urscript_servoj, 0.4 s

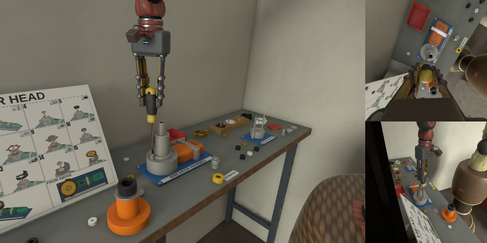R joints 8 11 27 86 0 56 69, 608 -78 240, 0 0 -100, -98 -22 0, 31. Torso joints 264. Camera 212 401 411, 49 -80 -36, -85 -53 3
servoj([0.1361, 0.1844, 0.4771, 1.4996, 0.0002, 0.9773, 1.2130])
rq_move(195)
set_torso([0.264])

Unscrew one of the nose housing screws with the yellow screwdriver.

servoj([0.1379, 0.1748, 0.4808, 1.5116, 0.0022, 0.9730, 2.1926])
rq_move(213)
